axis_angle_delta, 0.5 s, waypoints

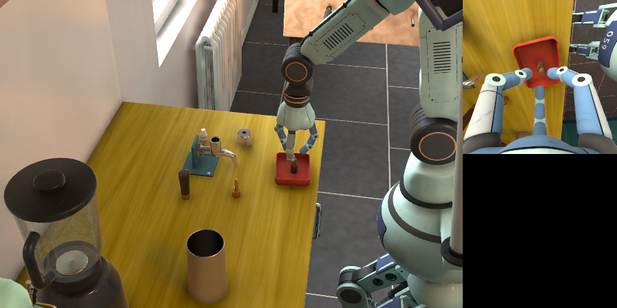R 292 -3 973, -1 0 -100, -82 57 1, 30, tips 0 -23 146, 20 11 146, -20 12 146. Base. Camera 170 1170 1906, 18 -76 -63, -97 -22 -1

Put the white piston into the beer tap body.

position: 8.8 -2.6 2.8; rotation: -0.04 0.01 -1.00 9.2; gripper: 3.2; thumb: 0.0 0.0 0.0; index: 0.1 0.0 0.0; middle: 0.0 0.0 0.0
base: 0.0 0.0 0.0
